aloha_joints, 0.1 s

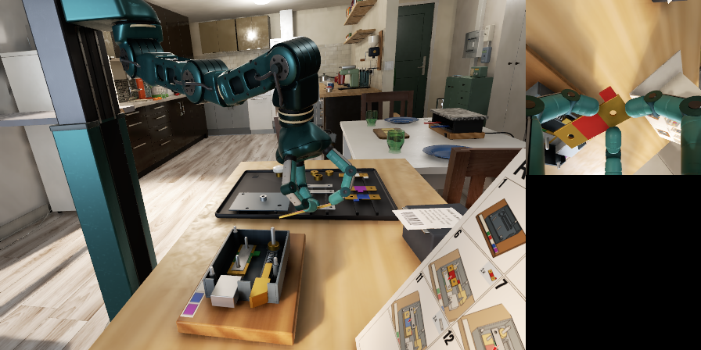R joints 48 72 30 11 -111 27, 518 -480 928, 22 -42 -88, 23 -85 47, 32, tips 0 -26 136, 20 12 136, -21 12 136. Torso joints 580. Base. Camera 440 -939 1154, -4 94 -33, 100 1 -7
[0.833, 1.255, 0.530, 0.183, -1.935, 0.469, 0.22, 0.000, -0.026, 0.136, 0.020, 0.012, 0.136, -0.021, 0.012, 0.136, 0.580, 0.000, 0.000, 0.000]

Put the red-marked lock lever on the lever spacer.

[0.895, 1.229, 0.574, 0.310, -1.932, 0.741, 0.12, 0.000, -0.023, 0.135, 0.019, 0.010, 0.135, -0.018, 0.008, 0.134, 0.580, 0.000, 0.000, 0.000]
